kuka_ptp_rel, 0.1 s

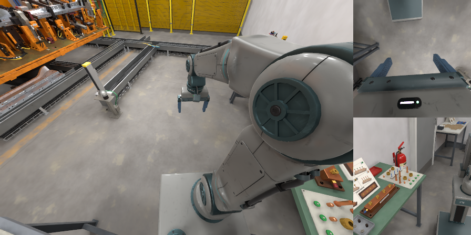R joints -2 -3 6 119 0 64 9, 406 54 259, 0 0 -100, 0 100 0, 110. Torso joints 496. Base. Head -2 50. Camera 2 147 678, 65 -3 -76, -4 -100 0

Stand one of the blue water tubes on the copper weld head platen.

PTP_REL {A1 -0.01, A2 -0.12, A3 0.01, A4 0.11, A5 0.03, A6 -0.02, A7 0.01}
SET_base({forward 9.4, left 0.0, turn_left -0.70})
